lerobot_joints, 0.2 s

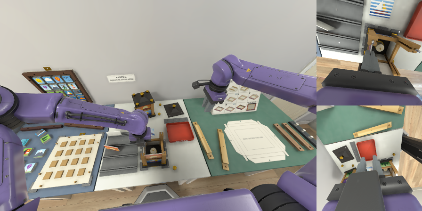R joints 143 62 47 113 79 106 -80, 449 -290 303, 0 0 -100, -100 3 0, 22. L joints 120 23 57 122 -55 -70 -74, 362 46 156, 0 0 -100, -1 -100 0, 2. Torso joints 786. Base. Camera 128 -9 701, 67 -8 -74, -11 -99 0
{"right_j1.pos": 143.0, "right_j2.pos": 61.8, "right_j3.pos": 47.5, "right_j4.pos": 112.8, "right_j5.pos": 79.4, "right_j6.pos": 105.8, "right_j7.pos": -80.3, "right_grip.pos": 24, "left_j1.pos": 119.8, "left_j2.pos": 23.1, "left_j3.pos": 57.2, "left_j4.pos": 122.0, "left_j5.pos": -55.1, "left_j6.pos": -70.4, "left_j7.pos": -74.5, "left_grip.pos": 2, "t1.pos": 786.4, "forward.pos": 0.0, "left.pos": 0.0, "turn_left.pos": 0.0}

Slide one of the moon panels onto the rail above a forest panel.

{"right_j1.pos": 143.0, "right_j2.pos": 61.8, "right_j3.pos": 47.5, "right_j4.pos": 112.8, "right_j5.pos": 79.4, "right_j6.pos": 105.8, "right_j7.pos": -80.4, "right_grip.pos": 24, "left_j1.pos": 119.9, "left_j2.pos": 23.0, "left_j3.pos": 57.1, "left_j4.pos": 121.9, "left_j5.pos": -55.0, "left_j6.pos": -70.2, "left_j7.pos": -74.1, "left_grip.pos": 15, "t1.pos": 786.3, "forward.pos": -0.1, "left.pos": 0.0, "turn_left.pos": 0.0}
